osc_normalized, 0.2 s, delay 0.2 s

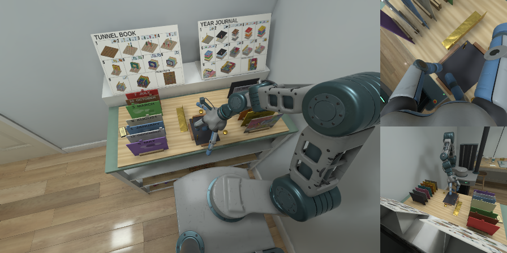R 375 31 111, 19 45 -87, 9 -89 -44, 16, tips 0 -17 157, 124 0 138, 0 18 157, -124 0 138. Base. Head -10 58. Camera 8 151 742, 52 -9 -85, -17 -99 0

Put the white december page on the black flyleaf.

[0.005, 0.150, 0.063, 0.019, -0.148, 0.289, 0.80, 0.000, 0.000, 0.000, 0.000, 0.000, 0.000, 0.000, 0.000, 0.000, 0.000, 0.000, 0.000, 0.000, 0.000, 0.000, 0.000, 0.000]
